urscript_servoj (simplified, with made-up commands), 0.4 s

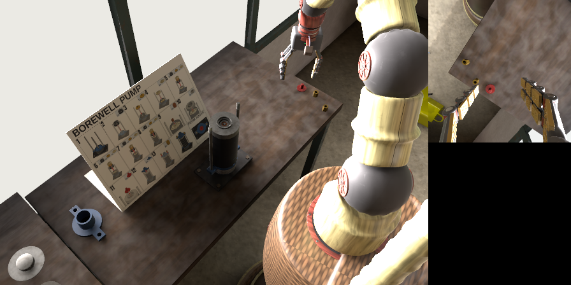R joints 56 28 34 79 0 40 4, 381 -508 123, -1 1 -100, 86 50 0, 94. Torso joints 256. Base. Camera 82 470 1060, 33 -49 -81, -84 -55 -1
servoj([0.9692, 0.4854, 0.5868, 1.3795, 0.0047, 0.6993, 0.0690])
rq_move(73)
set_torso([0.256])
set_base([0.000, 0.000, 0.0000])

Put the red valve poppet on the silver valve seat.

servoj([1.0222, 0.6354, 0.5585, 1.2450, -0.0077, 0.6995, 0.0142])
set_base([0.000, 0.000, -0.0001])
